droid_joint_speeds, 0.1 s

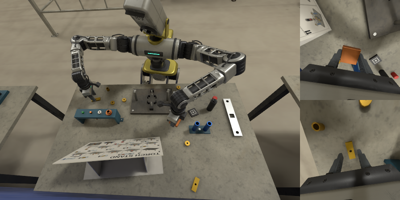R joints 117 80 -121 113 -87 85 -85, 370 -381 38, -1 0 -100, 90 43 0, 44. L joints 120 40 -118 96 -68 80 -60, 464 196 115, 0 0 -100, -94 33 0, 50. Torso joints 348. Base. Camera 781 183 800, -51 -19 -84, -24 97 -7

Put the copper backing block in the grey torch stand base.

[0.00, 0.00, 0.00, 0.00, 0.00, 0.00, 0.00, 0.60, 0.20, -0.19, 0.20, 0.64, 0.16, -0.09, -0.26, 0.64, 0.000, 0.000, 0.000, 0.00]
